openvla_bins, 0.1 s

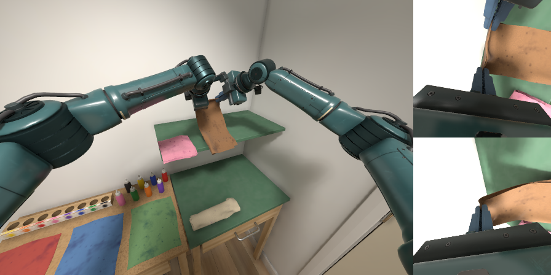R 51 -164 581, -54 16 82, 21 98 -5, 3. L -39 -141 546, -11 8 99, 21 98 -6, 3. Base. Head -12 30. Camera 1461, 0 -87 -50

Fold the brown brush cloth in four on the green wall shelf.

126 129 134 127 128 127 0 126 129 134 127 129 127 0 128 128 128 128 128
